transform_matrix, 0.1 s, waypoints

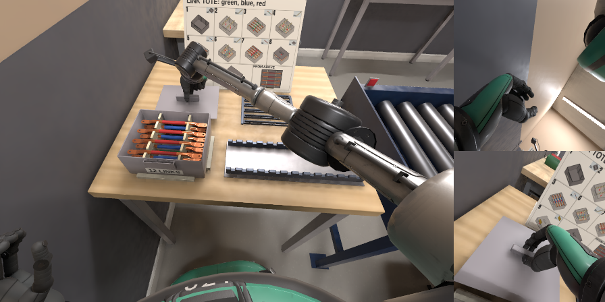R 683 22 50, 5 20 -98, 97 -23 0, 10, tips 15 33 125, 24 58 126, 7 59 125, -10 41 58, -20 38 54. L 205 245 193, 65 -45 61, -16 -87 -46, 21, tips 15 -29 124, 21 -64 126, 4 -65 125, -12 -65 122, -28 -67 110. Base. Head -10 49. Camera 114 -13 482, 58 -11 -81, -17 -99 1
right matrix: 0.224 0.973 0.046 0.683 0.952 -0.229 0.202 0.022 0.207 -0.002 -0.978 0.050; gripper: 0.010; thumb: 0.015 0.033 0.125; index: 0.024 0.058 0.126; middle: 0.007 0.059 0.125; ring: -0.010 0.041 0.058; little: -0.020 0.038 0.054
left matrix: -0.743 -0.164 0.649 0.205 -0.200 -0.871 -0.449 0.245 0.639 -0.463 0.614 0.193; gripper: 0.021; thumb: 0.015 -0.029 0.124; index: 0.021 -0.064 0.126; middle: 0.004 -0.065 0.125; ring: -0.012 -0.065 0.122; little: -0.028 -0.067 0.110
base: 0.000 0.000 0.000
head: -0.168 0.850

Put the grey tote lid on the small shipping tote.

right matrix: 0.225 0.973 0.047 0.654 0.953 -0.230 0.198 0.027 0.203 0.001 -0.979 0.130; gripper: 0.000; thumb: 0.016 0.044 0.122; index: 0.023 0.053 0.124; middle: 0.006 0.055 0.123; ring: -0.010 0.040 0.058
left matrix: -0.743 -0.164 0.649 0.204 -0.200 -0.871 -0.449 0.244 0.639 -0.463 0.614 0.193
head: -0.164 0.845
